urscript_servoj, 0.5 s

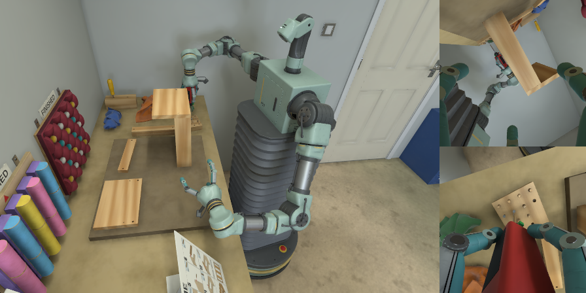R joints 85 89 -89 119 -125 107 141, 326 -470 177, -3 0 -100, 82 57 -2, 38, tips 0 -23 146, 26 15 146, -24 14 146. L joints 16 30 -6 92 -92 98 -16, 446 144 171, 4 -100 -3, 100 4 1, 128, tips 0 72 146, 62 -36 147, -62 -37 147. Torso joints 427. Base. Camera 653 827 900, -30 -72 -63, -94 33 6
servoj([1.4907, 1.5592, -1.5472, 2.0791, -2.1819, 1.8757, 2.4564]) # right
rq_move(186) # right
set_thumb([0.000, -0.023, 0.146]) # right
set_index([0.026, 0.015, 0.146]) # right
set_middle([-0.024, 0.014, 0.146]) # right
servoj([0.2870, 0.5260, -0.1132, 1.6004, -1.6118, 1.7184, -0.2770]) # left
rq_move(25) # left
set_thumb([0.000, 0.072, 0.146]) # left
set_index([0.062, -0.036, 0.147]) # left
set_middle([-0.062, -0.037, 0.147]) # left
set_torso([0.427])
set_base([0.000, 0.000, 0.0000])

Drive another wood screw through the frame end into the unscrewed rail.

servoj([1.4587, 1.5548, -1.5660, 2.0699, -2.1755, 1.8171, 2.4804]) # right
rq_move(213) # right
set_thumb([0.001, 0.012, 0.124]) # right
set_index([-0.020, -0.009, 0.108]) # right
set_middle([0.021, -0.008, 0.109]) # right
servoj([0.2890, 0.5248, -0.1147, 1.5987, -1.6131, 1.7179, -0.2762]) # left
rq_move(24) # left
set_index([0.062, -0.037, 0.147]) # left
set_middle([-0.062, -0.037, 0.146]) # left
set_base([0.000, 0.000, -0.0001])
